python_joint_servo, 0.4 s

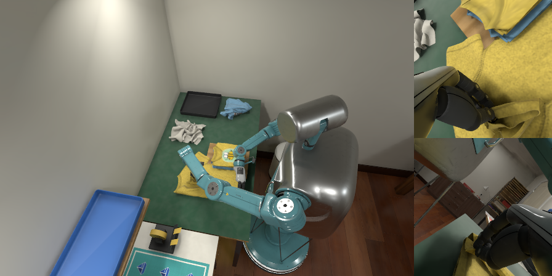R joints 35 27 -65 98 104 -51 -79, 283 52 25, -18 52 -84, -28 79 55, 0, tips 13 47 121, 20 55 124, 4 57 124. L joints 72 -1 -64 37 60 -76 -40, 570 64 27, -13 45 -89, -26 85 46, 0, tips 17 -43 123, 23 -56 126, 4 -49 122. Torso joints 298. Base. Camera 164 594 1195, 30 -54 -78, -90 -43 -5
right.servo_j([0.615, 0.476, -1.141, 1.703, 1.815, -0.890, -1.374])
right.gripper.move(0.000)
right.move_thumb(0.013, 0.047, 0.121)
right.move_index(0.020, 0.055, 0.124)
right.move_middle(0.004, 0.057, 0.124)
left.servo_j([1.249, -0.025, -1.121, 0.649, 1.043, -1.333, -0.693])
left.gripper.move(0.000)
left.move_thumb(0.017, -0.043, 0.123)
left.move_index(0.023, -0.056, 0.126)
left.move_middle(0.004, -0.049, 0.122)
torso.move(0.298)
base.move(0.000, 0.000, 0.000)

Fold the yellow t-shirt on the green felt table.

right.servo_j([0.616, 0.498, -1.129, 1.714, 1.831, -0.903, -1.380])
right.gripper.move(0.024)
right.move_thumb(0.015, 0.025, 0.125)
right.move_index(0.021, 0.067, 0.125)
right.move_middle(0.004, 0.067, 0.125)
left.servo_j([1.301, -0.068, -1.226, 0.560, 1.152, -1.288, -0.704])
left.gripper.move(0.019)
left.move_thumb(0.015, -0.028, 0.124)
left.move_index(0.021, -0.065, 0.125)
left.move_middle(0.004, -0.065, 0.125)
torso.move(0.299)
